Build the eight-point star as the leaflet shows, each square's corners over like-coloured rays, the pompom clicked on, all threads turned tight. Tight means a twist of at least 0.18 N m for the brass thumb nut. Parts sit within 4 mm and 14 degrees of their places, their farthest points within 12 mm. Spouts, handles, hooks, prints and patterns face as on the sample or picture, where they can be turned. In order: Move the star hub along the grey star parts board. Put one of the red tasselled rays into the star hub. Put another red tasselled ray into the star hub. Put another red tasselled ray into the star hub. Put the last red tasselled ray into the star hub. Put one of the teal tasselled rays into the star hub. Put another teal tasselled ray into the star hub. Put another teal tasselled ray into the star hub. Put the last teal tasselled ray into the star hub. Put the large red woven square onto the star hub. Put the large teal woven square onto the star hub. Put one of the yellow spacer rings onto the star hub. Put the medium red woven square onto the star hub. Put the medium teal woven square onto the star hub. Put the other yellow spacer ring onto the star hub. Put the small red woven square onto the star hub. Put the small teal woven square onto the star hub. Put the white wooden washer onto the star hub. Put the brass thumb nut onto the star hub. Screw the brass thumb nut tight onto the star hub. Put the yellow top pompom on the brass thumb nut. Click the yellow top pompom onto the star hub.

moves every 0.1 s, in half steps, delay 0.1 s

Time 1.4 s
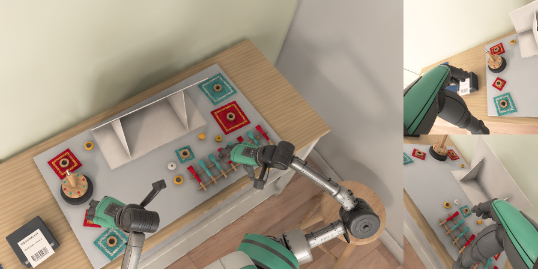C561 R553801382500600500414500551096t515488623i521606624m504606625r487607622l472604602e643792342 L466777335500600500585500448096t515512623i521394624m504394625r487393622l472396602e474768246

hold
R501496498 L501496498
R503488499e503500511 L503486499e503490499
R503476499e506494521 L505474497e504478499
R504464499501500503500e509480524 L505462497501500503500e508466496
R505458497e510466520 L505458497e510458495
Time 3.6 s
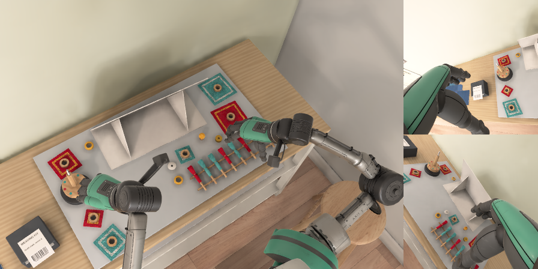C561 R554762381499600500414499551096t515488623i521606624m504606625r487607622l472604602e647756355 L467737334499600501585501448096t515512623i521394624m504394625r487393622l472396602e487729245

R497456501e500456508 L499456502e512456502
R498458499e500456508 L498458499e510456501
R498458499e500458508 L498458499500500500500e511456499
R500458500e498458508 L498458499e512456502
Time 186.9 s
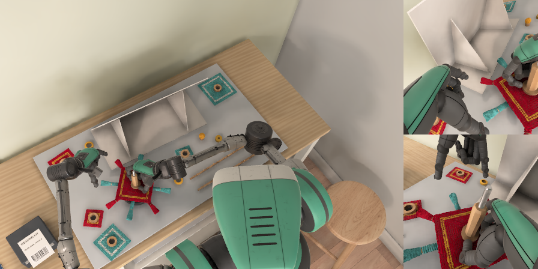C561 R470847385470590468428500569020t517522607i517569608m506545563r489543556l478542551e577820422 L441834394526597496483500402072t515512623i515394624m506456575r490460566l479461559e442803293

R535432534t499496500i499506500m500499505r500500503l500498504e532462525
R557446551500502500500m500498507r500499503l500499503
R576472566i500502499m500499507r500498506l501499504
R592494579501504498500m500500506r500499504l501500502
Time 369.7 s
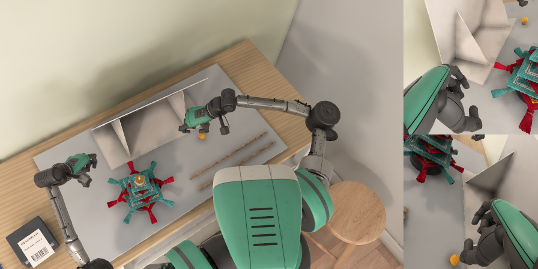C561 R523837434500600500400500492017t516524606i517568606m506543573r490540565l479539559e630795428 L434835389530595494481500402022t516479607i517427608m507456574r490460566l478460559e447824301

R526544529 L494496498502498507500
R512534514 L496498499
R501518503
R500508500
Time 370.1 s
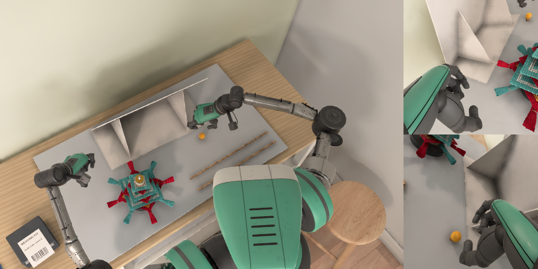C561 R529846442500600500400500492021t516522606i517573607m506543574r490540566l478539560e635798427 L433834389525597496482500402022t516479607i517427608m507456574r490460566l478460559e447824300

hold
hold
R501514496
R502532494
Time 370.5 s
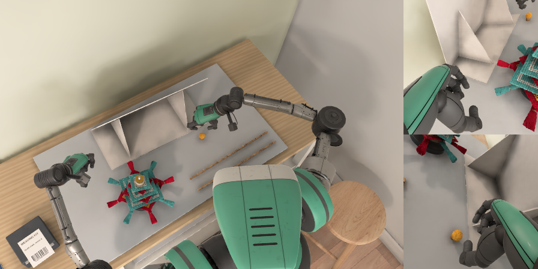C561 R529847442500600500400500492022t516521607i517573607m506543574r490540566l478539560e634799427 L433834389525597496482500402022t516479607i517427608m507456574r490460566l478460559e447824300

R502544494
R501546496t501503500i500498500e500504500
R501542496t501505500i501495500e500504500
R501534498
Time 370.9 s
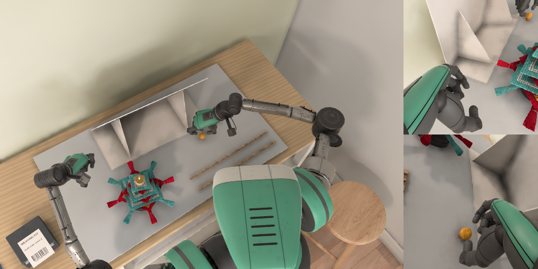C561 R530856441500600500400500492020t517523607i517572607m506543574r490540566l478539560e635800426 L433834389526597496482500402022t516479607i517427608m507456574r490460566l478460559e447824300

R501520498i500495501
Ri500495501
Rt500501500i500495500
Rt500502500i501494500
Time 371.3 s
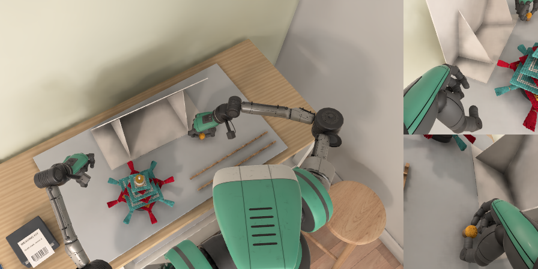C561 R529860441500600500400500492013t517526607i517566608m506543574r490540566l478539560e634801426 L433834389526597496482500402022t516479607i517427608m507456574r490460566l478460559e447824300

Rt500504500i501494500
Rt500500499i500499499
Rt500502499i500498498r500500499l501500499
Rt501505498i501495497m501500497r500500497l501500497
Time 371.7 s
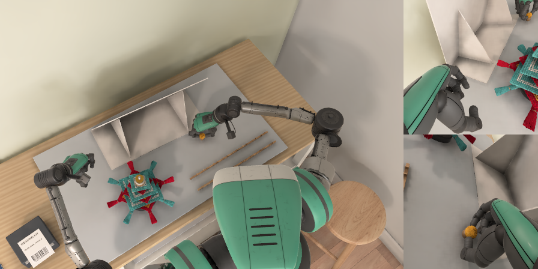C561 R529859441500600500400500492011t517527607i518563609m506543574r490540566l478539560e634801426 L433834389525597496482500402022t516479607i517427608m507456574r490460566l478460559e447824300

Rt501506498i501494497
Rm500500497r500500497l501500497
R500496500t500506498i501492497m500500497r500500497l501500498
R500486500m500500497r500500497l500500498
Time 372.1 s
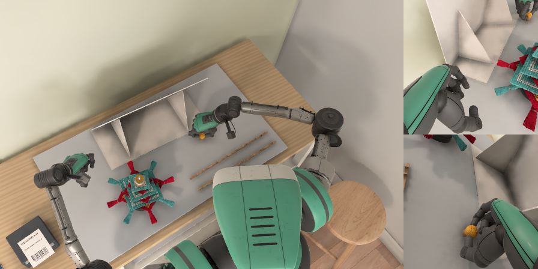C561 R530860441500600500400500492009t518529606i518563608m506543570r490540563l479539556e634801426 L433834389526597496482500402022t516479607i517427608m507456574r490460566l478460559e447824300

R498470499m500500497r500500497l500500498
R492448491
R481430479498502499500m500500497r500501497l500501498
R461426458
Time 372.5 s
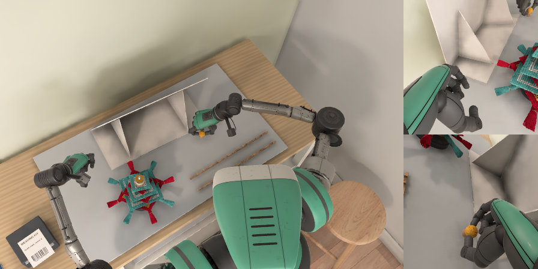C561 R529852440500600500400500492008t518529607i518563608m506543567r490540560l479540554e635800427 L433834389526597496482500402022t516479607i517427608m507456574r490460566l478460559e447824300

R444432438
R432436422m500501498r500501498l500501498e444472518
R427436418e429466518
R426434416e422466515
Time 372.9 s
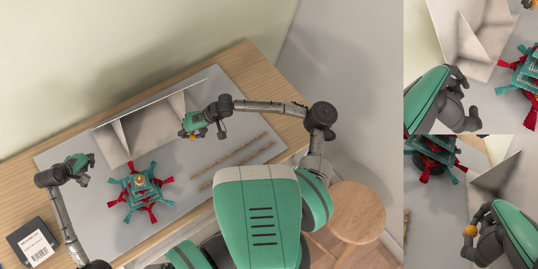C561 R519840430500600499400500493009t518529607i518563608m506544564r490541557l479541552e627796429 L433834389525597496482500402022t516479607i517427608m507456574r490460566l478460559e447824300

R426436416m500501499r499501499e421466511
R426436416e415462505
R426436416e410462499
R426436416e408462492
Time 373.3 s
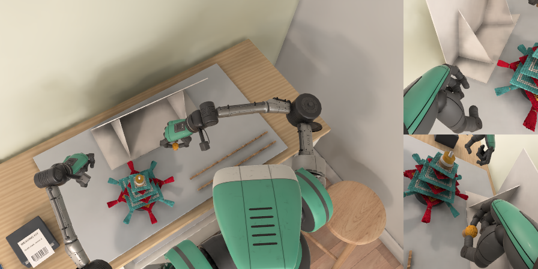C561 R502826410501600499400501492009t518530607i518563608m506545563r490542556l478541551e610788432 L433834389525597496482500402022t516479607i517427608m507456574r490460566l478460559e447824300

R426436416499500502500e407458483
R426434416e410450474 L500496500
R430440417
R434452423
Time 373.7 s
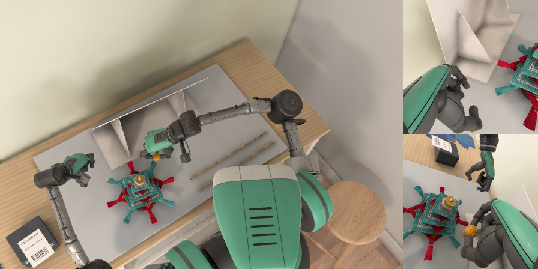C561 R487813393501600499400501492009t518530607i518563608m506545563r490542556l478541551e591779429 L433834389525597496482500402022t516479607i517427608m507456574r490460566l478460559e447824300

R442466431
R457480451
R472490468
R488496486
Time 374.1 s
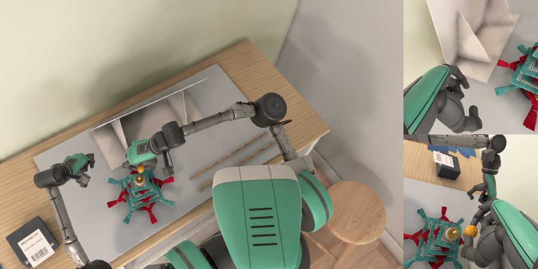C561 R476807381501600499400501492009t518530607i518563608m506545563r490542556l478541551e576774422 L433834389526597496482500402022t516479607i517427608m507456574r490460566l478460559e447824300

hold
R500498500
hold
R500502500
R503512499
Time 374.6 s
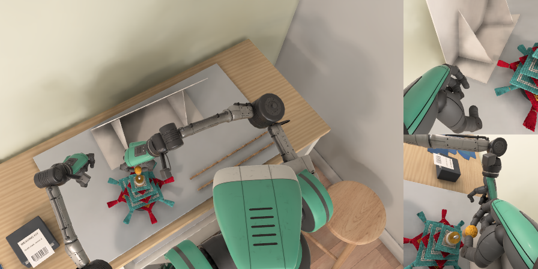C561 R475806380500600499400500492009t518530607i518563608m506545563r490542556l478541551e574773421 L433834389526597496482500402022t516479607i517427608m507456574r490460566l478460559e447824300

R503524497
R503532497
R503534499e503504503
R503528499e503504503
